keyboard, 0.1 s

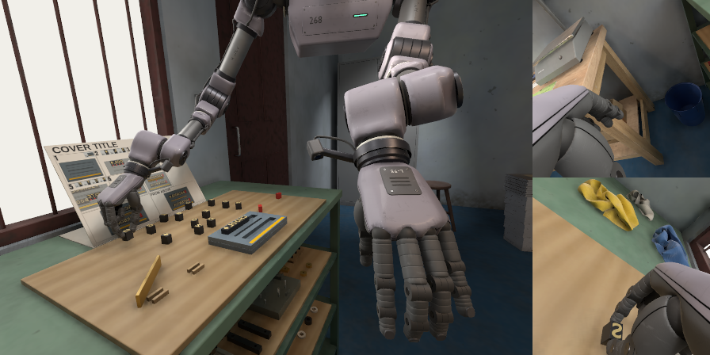R -358 237 579, 0 100 0, -56 0 -83, 6, tips 13 31 124, 22 60 126, 5 44 69, -11 40 61, -27 38 55. L 120 187 257, 0 100 0, 12 0 99, 96, tips 15 12 123, 26 -105 124, 5 -106 125, -16 -106 122, -40 -102 103. Base. Camera 292, -1 21 98, 100 5 0

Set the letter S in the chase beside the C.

R> d9 r11 w3 q2 x6 middle 0 0 -1 ring 0 0 -1 little 0 1 -1
